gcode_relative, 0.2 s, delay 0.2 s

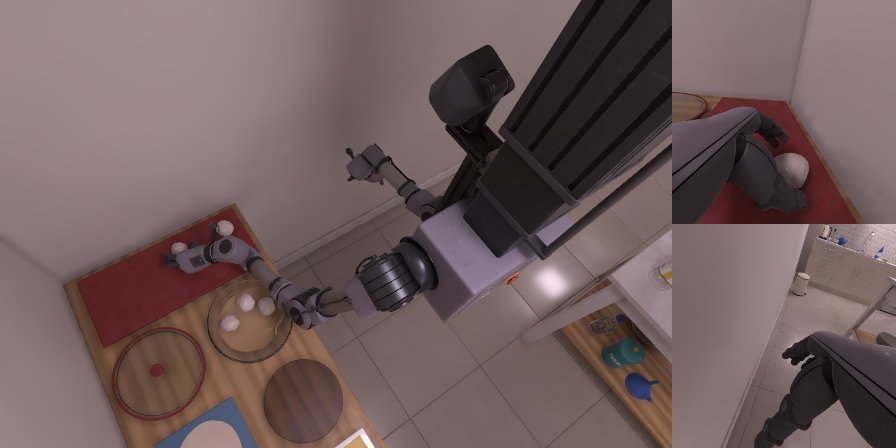R 562 -171 824, 31 6 -95, -14 -98 -11, 96, tips 15 -12 123, 26 105 124, 5 106 125, -16 106 122, -40 102 103. L 579 558 903, 70 14 -70, 11 -99 -10, 72, tips 15 -4 125, 24 -90 126, 5 -92 126, -11 -40 66, -27 -38 59. Base. Camera -132 549 2242, 35 -32 -88, -54 -84 8

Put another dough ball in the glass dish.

T2 G91 G1 X0.7 Y0.2 Z-1.3 A0.0 B0.0 C0.0 S41.8
T2 M100 (thumb) 0.0 -5.0 0.1
T2 M100 (index) -0.6 6.3 0.0
T2 M100 (middle) 0.0 6.8 0.0
